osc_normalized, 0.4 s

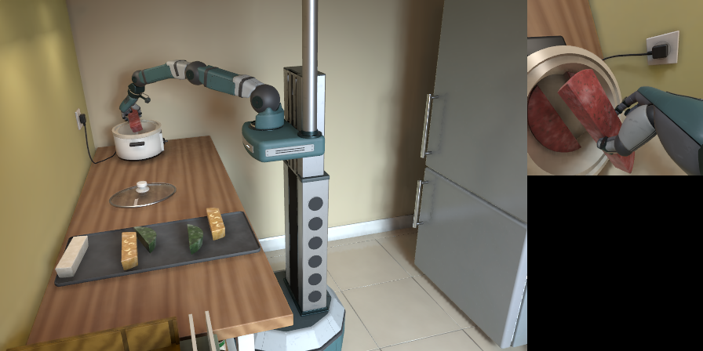R 597 -601 195, -20 -58 -79, 96 4 -27, 29, tips 17 16 124, 18 75 126, 6 45 63. Base. Camera 437 1579 711, -20 -90 -38, -97 24 -4

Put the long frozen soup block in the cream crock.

[0.010, -0.001, -0.314, 0.031, 0.012, -0.008, 0.71, 0.000, 0.000, 0.000, 0.000, 0.000, 0.000, 0.000, 0.000, 0.000, 0.000, 0.000, 0.000]
